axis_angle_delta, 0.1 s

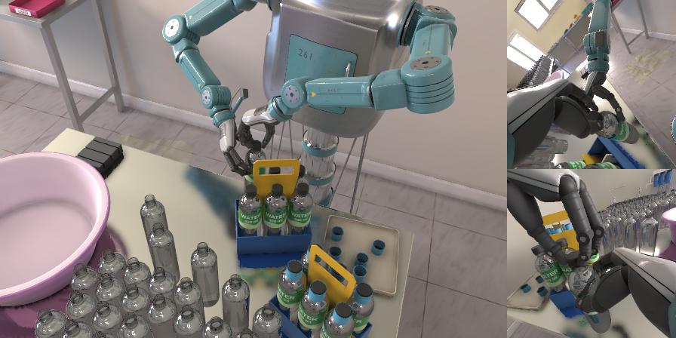R 361 -58 151, -11 81 -57, 99 12 -1, 51, tips 16 13 124, 22 79 125, 4 79 125. L 356 -53 221, 0 0 -100, -24 97 0, 19, tips 15 -30 124, 21 -62 125, 3 -65 125. Base. Camera 1123 385 1003, -61 -36 -71, -52 85 2

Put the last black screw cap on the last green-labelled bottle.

right position: 0.0 0.0 0.0; rotation: 0.11 -0.82 0.56 0.2; gripper: 3.6; thumb: 0.2 2.9 -0.6; index: -0.1 -2.0 -0.4; middle: 0.0 -1.0 -0.2
left position: 0.1 0.0 -0.1; rotation: 0.00 0.00 -1.00 14.5; gripper: 0.5; thumb: 0.2 -2.7 -1.1; index: -0.1 1.8 -0.7; middle: 0.1 1.0 -0.3
base: 0.0 0.0 0.0
